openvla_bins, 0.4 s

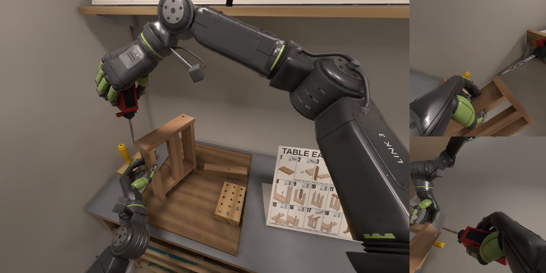R -197 -98 414, -44 32 84, -70 46 -55, 35, tips 21 22 124, 20 72 125, 1 71 125, -15 67 121, -29 66 109. L -188 94 549, 40 -56 72, 91 26 -31, 38, tips 15 -22 124, 22 -74 126, 4 -77 126, -12 -63 120, -27 -70 109. Base. Head -13 38. Camera 638, 0 -79 -61

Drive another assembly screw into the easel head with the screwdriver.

128 123 125 128 127 129 54 124 125 131 128 131 130 128 128 128 128 128 128 128 126 128 128 128 127 128 128 128 61 127 128 128 127 129 127 128 128 128 128 128 128 128 128 128 128 128 128 128 128
